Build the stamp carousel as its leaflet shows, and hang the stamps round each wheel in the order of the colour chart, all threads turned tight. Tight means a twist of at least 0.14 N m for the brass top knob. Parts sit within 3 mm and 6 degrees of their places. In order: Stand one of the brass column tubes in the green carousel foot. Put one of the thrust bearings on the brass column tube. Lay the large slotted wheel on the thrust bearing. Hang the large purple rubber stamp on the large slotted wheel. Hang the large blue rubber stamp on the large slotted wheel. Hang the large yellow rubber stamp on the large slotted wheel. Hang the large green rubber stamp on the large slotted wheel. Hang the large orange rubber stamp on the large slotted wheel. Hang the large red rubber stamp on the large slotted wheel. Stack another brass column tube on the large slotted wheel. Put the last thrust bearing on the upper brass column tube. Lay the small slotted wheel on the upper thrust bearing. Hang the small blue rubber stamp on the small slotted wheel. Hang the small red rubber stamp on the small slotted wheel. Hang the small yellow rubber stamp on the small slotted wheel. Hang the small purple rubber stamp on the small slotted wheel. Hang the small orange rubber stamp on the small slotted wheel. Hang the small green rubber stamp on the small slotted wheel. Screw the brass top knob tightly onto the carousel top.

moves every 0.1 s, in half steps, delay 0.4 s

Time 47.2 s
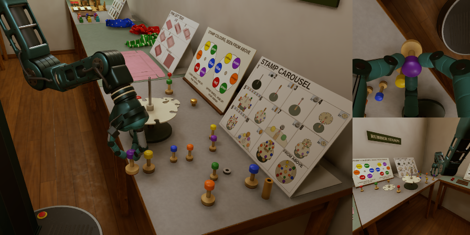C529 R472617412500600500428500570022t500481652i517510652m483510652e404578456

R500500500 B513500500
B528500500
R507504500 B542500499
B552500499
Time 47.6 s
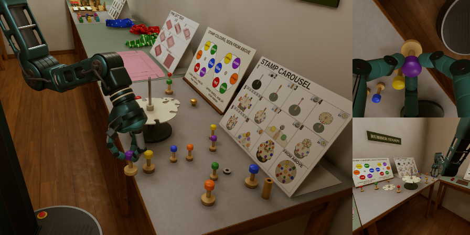C529 R471619413500600500428500570022t500481652i517510652m483510652e403578457

B558500499
B561500499
B559500499
B553500500
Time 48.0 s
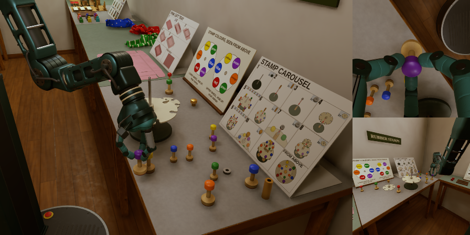C529 R480618413501600500429500570022t500481652i517510652m483510652e413578457

B542500500
B530500500
B516500500
hold
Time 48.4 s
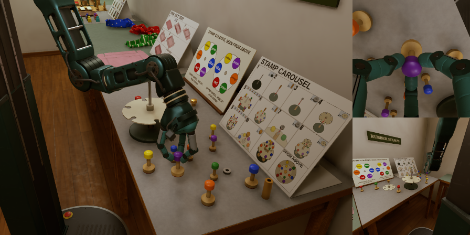C529 R507619413500600500429500570022t500481652i517510652m483510652e439578457

hold
hold
hold
hold
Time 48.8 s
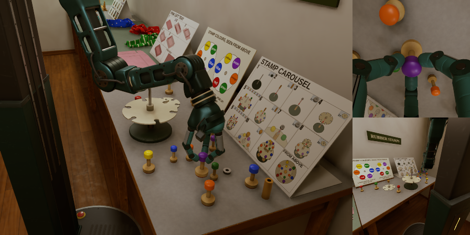C529 R521619414499600500429499570022t500481652i517510652m483510652e453578457

hold
hold
hold
R495496503
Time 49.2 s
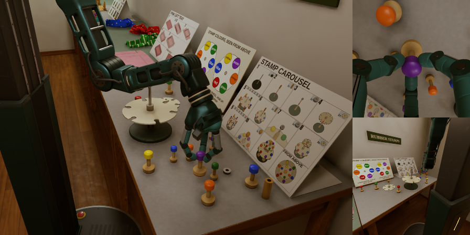C529 R519618414500600500429500570022t500481652i517510652m483510652e452578457

R489484513500502500500
R483470526500506500500
R472456542500508500500
R461450556500510500500
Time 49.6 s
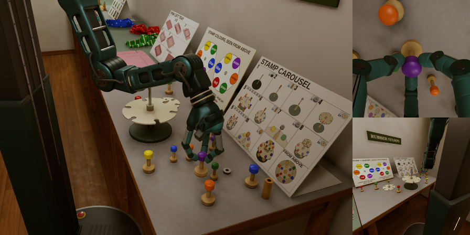C529 R520619414500600500429500570022t500481652i517510652m483510652e452578458

R450458569501510502500
R444472578501512502500
R441486581501514502500
R441498584501514502500
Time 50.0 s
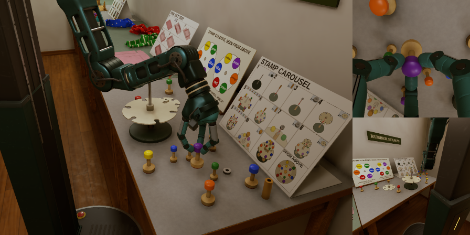C529 R517613419500600500431500573022t500481652i517510652m483510652e450580460

R442508583501512502500
R443518580501512502500
R450532569501512502500
R459540557500510500500
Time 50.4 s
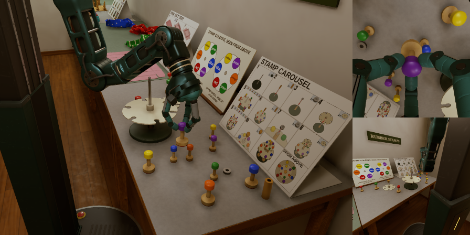C529 R505606435500600500438500578022t500481652i517510652m483510652e441583468

R474538539502508499500
R484528524503506501500
R491516512
hold
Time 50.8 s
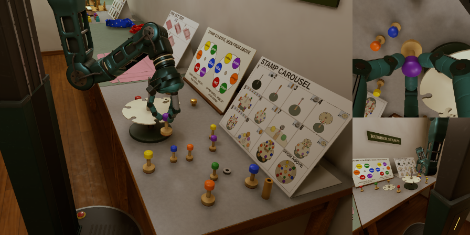C529 R495609450500600500444500583022t500481652i517510652m483510652e427584473

hold
hold
R496500509498500501500t500504499i495497498m505497498
R492500518497500502500t500501500i499500500m501500500
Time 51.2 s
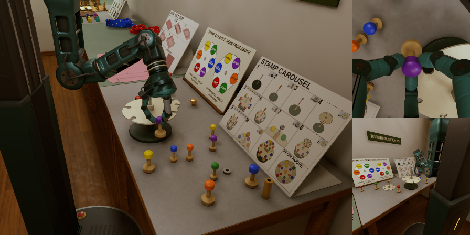C529 R489616458500600500449500586022t500481652i517510652m483510652e420584474

R489500528t500501500
R488500530
R489502528
R492504521
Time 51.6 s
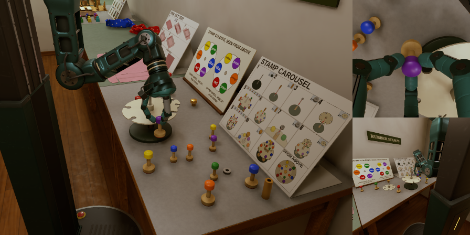C529 R489616459500600500449500586022t500481653i517510652m483510653e420584473

R495510512
R499516505t500502499
R500512500i498499499m502499499
R500504500i497498499m503498499
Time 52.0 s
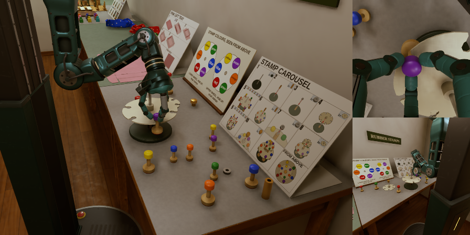C529 R486616465499600499449501586024t500480653i518510653m482510653e418584473

Rt500503499
hold
Rt500500499i499500499m501500499
Rt500495499i504502499m497502499
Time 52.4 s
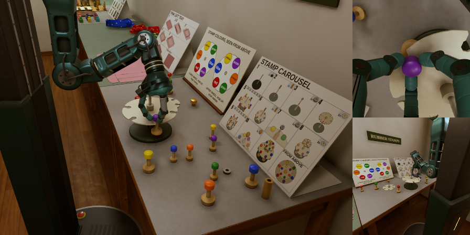C529 R486619466499600499449500586024t500481653i518510653m482510653e417584472

Rt500494498i505503498m496503498
Rt500494499i505503499m495503498
Rt500497501i502501501m497502501
hold
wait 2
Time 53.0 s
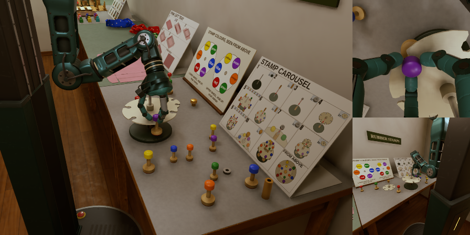C529 R486619466499600499449500586029t500477652i520512652m481511652e417584472

R500496500
R502478499
R505460497t500499500i502501500m499501500
R518456487500494500500
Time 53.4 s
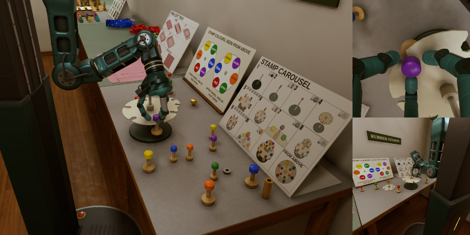C529 R486619466499600499449500586036t500474652i522513652m478513652e417584472

R537462476500488500500
R560476460502486499500
R579488446502484499500
R588500436500484500500
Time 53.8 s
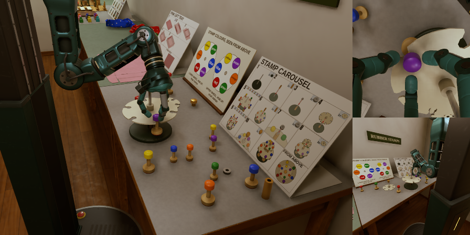C529 R486614466499600499449500586036t500474653i522513653m477513653e419584473

R589508435500484500500
R590514437499484498500
R590516437499486498500
R589516438499486498500
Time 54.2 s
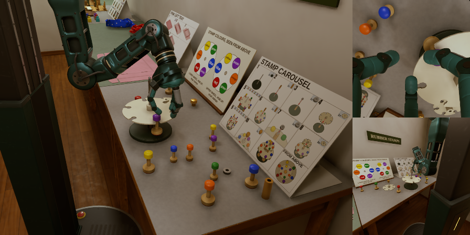C529 R498609458500600500441500581038t500473653i524514653m476514653e431584473

R589518438499486498500
R590520440501486497500
R590520440501486497500
R589520438499486498500
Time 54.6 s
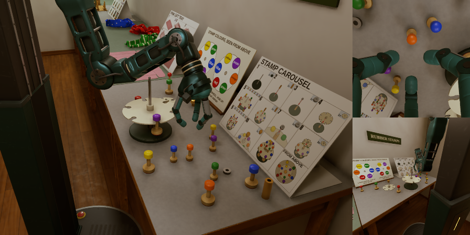C529 R515611445499600500433499574038t500473653i524514653m476514653e447581469

R587520439499486498500
R583520444499488498500
R574518452499490498500
R554514466499492498500
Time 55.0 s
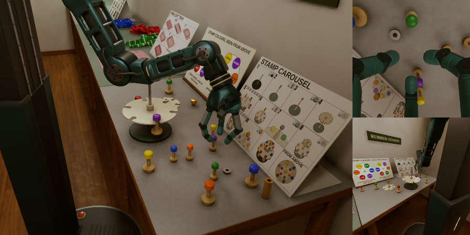C529 R536615430499600501425499566038t500473653i524514653m476514653e463574461

R536508479499494498500
R516504493
R504502500
hold
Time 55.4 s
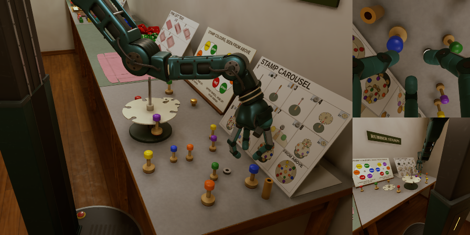C529 R553619418499600501419498559038t500473653i524514653m476514653e479562452

hold
hold
hold
R500512500
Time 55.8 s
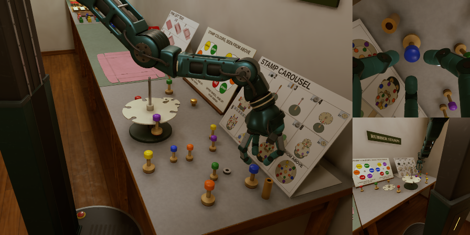C529 R558620414499600500418499557038t500473653i524514653m476514653e483556449

R498526501
R498534501
R500536500t500503500i497498500m503498500
R500528500t500505500i492496500m505497500
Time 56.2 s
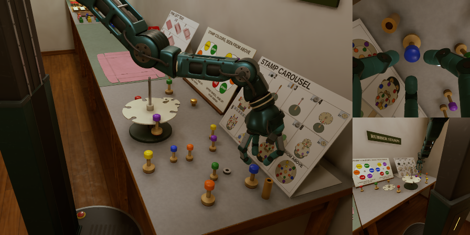C529 R558620415499600500418499557038t500473653i524514653m476514653e483556449

R500518500t500505500i495497500
R500508500t500505500i495497500m505497500
Rt500505500i496498500m505497500
Rt500502500i497498499m503498499
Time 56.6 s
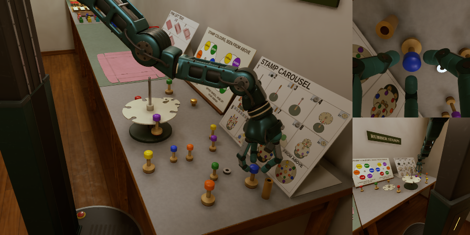C529 R558628415499600500418499557035t500474653i523513653m478513653e484555449

Rt500504497i493496496m506496496
R500498500t500507496i489494494m510494494
R498480504t500508496m510494494
R494458510500502500500t500507497m510494495
